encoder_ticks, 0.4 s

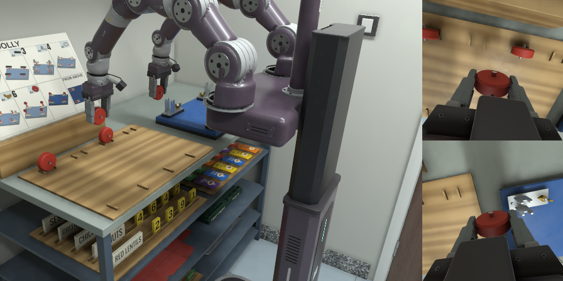R joints -3 46 24 68 -1 35 3, 569 -162 154, 11 0 -99, 0 -100 0, 58. L joints -3 45 25 68 -1 36 4, 566 168 152, 10 0 -99, 1 -100 0, 58. Torso joints 860. Base. Camera -365 1027 634, 45 -79 -42, -86 -51 5
2016,2569,2322,2825,2041,2448,2082,58,2015,2564,2336,2817,2041,2456,2092,58,860,0,0,2048

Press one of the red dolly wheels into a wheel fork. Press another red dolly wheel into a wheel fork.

2015,2570,2322,2824,2041,2449,2084,49,2016,2565,2335,2816,2041,2456,2091,49,860,-1,-97,2048
